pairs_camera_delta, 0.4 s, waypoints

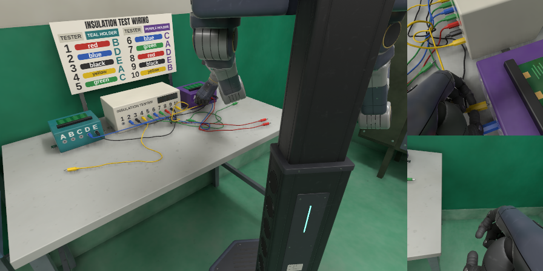R 566 -222 1109, -37 83 41, -14 -49 86, 12, tips 17 28 106, 17 66 108, 6 43 74, -10 40 66, -21 39 59. L -4 -177 1306, -2 53 85, 73 -57 37, 0, tips 16 -37 105, 18 -59 108, 6 -44 68, -10 -40 60, -21 -40 54. Base. Camera 532, -3 -87 -50

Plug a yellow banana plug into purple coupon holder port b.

R: position x=-1 y=+0 z=+1 rotation rx=-0.1 ry=+0.0 rz=-0.1 grip=+1 index index_x=+0 index_y=+0 index_z=+0 middle middle_x=+0 middle_y=+0 middle_z=-1 ring ring_x=+0 ring_y=+0 ring_z=+0 little little_x=+0 little_y=+0 little_z=+0 | L: position x=-8 y=-8 z=+9 rotation rx=+0.4 ry=-0.7 rz=-0.3 thumb thumb_x=+5 thumb_y=-20 thumb_z=-13 index index_x=+5 index_y=+21 index_z=-14 middle middle_x=+0 middle_y=+0 middle_z=-4 ring ring_x=+0 ring_y=-1 ring_z=-3 little little_x=+0 little_y=-1 little_z=-2
